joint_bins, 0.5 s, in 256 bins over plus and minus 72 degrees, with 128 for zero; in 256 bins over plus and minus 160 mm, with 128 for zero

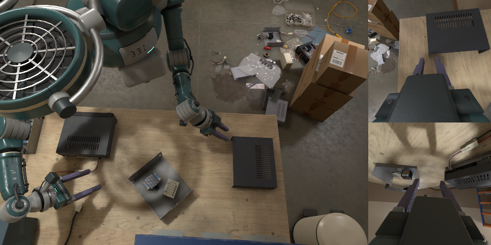R joints 3 61 4 67 -77 101 -109, 250 -351 110, 2 71 -71, -100 2 0, 56. L joints 26 -14 -30 76 -35 -95 72, 424 108 73, 44 44 -79, 71 -71 0, 28. Torso joints 646. Camera 582 -228 935, -31 27 -91, 67 74 -1

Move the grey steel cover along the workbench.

121 135 132 118 132 132 115 178 128 128 128 128 128 128 128 89 128
